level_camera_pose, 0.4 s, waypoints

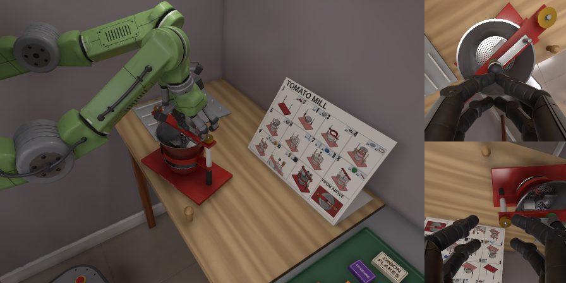R -38 491 628, 21 95 22, -72 0 69, 42, tips 19 -29 146, 18 29 146, -18 29 147, -18 -29 147. L -117 520 766, 0 100 0, 3 0 -100, 0, tips 18 7 147, 18 -7 148, -18 -9 147, -18 6 147. Base. Camera 794, 0 65 76, 100 0 0
R490623407521595522428500569042t500500500i500500500m500500500r500500500 L471630441500600500503500400000t500500500i500500500m500500500r500500500 B500500500

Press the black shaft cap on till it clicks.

Ri500501500 L470631441501600499503499400000t500483491i500523487m500523488r500478487
